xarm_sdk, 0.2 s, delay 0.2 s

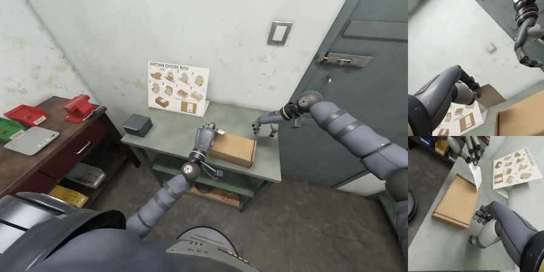R 600 -142 989, -3 -10 -99, 27 96 -11, 40, tips 15 20 124, 21 74 125, 4 75 126, -12 75 122, -28 77 109. L 545 79 1010, 90 -14 -42, -42 6 -91, 0, tips 14 -41 124, 20 -51 126, 4 -53 125, -12 -46 121, -27 -49 109. Base. Head 15 50. Camera 124 19 1475, 62 17 -77, 26 -97 0
right.set_servo_cartesian([599.7, -141.7, 989.0, -174.0, 0.0, 164.4])
right.set_gripper_position(351)
right.move_thumb(15.2, 19.6, 124.4)
right.move_index(21.4, 74.0, 125.2)
right.move_middle(3.8, 74.6, 125.5)
right.move_ring(-12.3, 74.9, 121.6)
right.move_little(-27.7, 76.7, 109.2)
left.set_servo_cartesian([544.8, 78.9, 1010.0, -114.9, -0.3, -98.6])
left.set_gripper_position(0)
left.move_thumb(14.5, -41.2, 123.5)
left.move_index(20.3, -50.9, 125.8)
left.move_middle(4.4, -53.1, 124.5)
left.move_ring(-12.0, -46.2, 120.8)
left.move_little(-27.4, -48.8, 109.1)
base.move(0.0, 0.0, 0.0)
head.move(15.0, 50.0)

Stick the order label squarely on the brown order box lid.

right.set_servo_cartesian([599.9, -141.2, 988.8, -173.9, -0.1, 164.4])
right.set_gripper_position(355)
right.move_thumb(14.5, 18.9, 124.5)
right.move_index(21.4, 74.2, 125.2)
right.move_middle(3.8, 74.7, 125.6)
right.move_ring(-12.3, 74.4, 121.6)
right.move_little(-27.6, 76.6, 109.2)
left.set_servo_cartesian([536.0, -8.5, 993.7, -114.9, -0.3, -95.9])
left.move_thumb(17.3, -54.5, 118.5)
left.move_index(19.6, -39.4, 121.3)
left.move_middle(4.6, -49.1, 122.5)
left.move_ring(-11.9, -46.0, 120.7)
left.move_little(-27.1, -48.5, 108.9)
